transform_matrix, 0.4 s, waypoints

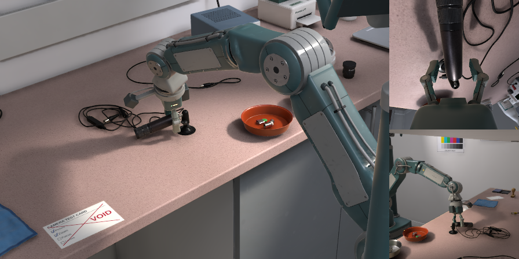R 656 33 996, 27 -19 -94, 92 -25 32, 49. Camera -475 751 1747, 71 -49 -50, -59 -81 -4
matrix: 0.295 0.916 0.273 0.656 0.949 -0.248 -0.194 0.033 -0.110 0.316 -0.942 0.996; gripper: 0.049

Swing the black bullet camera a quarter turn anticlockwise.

matrix: 0.287 0.918 0.275 0.656 0.952 -0.239 -0.193 0.032 -0.111 0.316 -0.942 0.993; gripper: 0.015
